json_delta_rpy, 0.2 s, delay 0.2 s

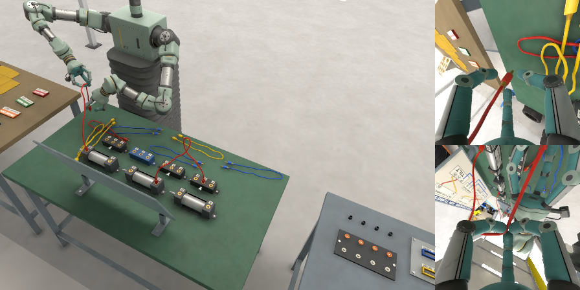R 438 -38 289, 27 84 -47, -96 30 -1, 5, tips 0 -11 133, 9 6 132, -9 6 131. L 438 -62 140, 23 -62 -75, -24 71 -66, 40, tips 0 28 146, 24 -14 146, -25 -14 147. Base. Camera 1342 1115 1234, -64 -28 -71, -45 89 6

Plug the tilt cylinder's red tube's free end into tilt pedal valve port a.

{"right": {"grip": 0.00}}
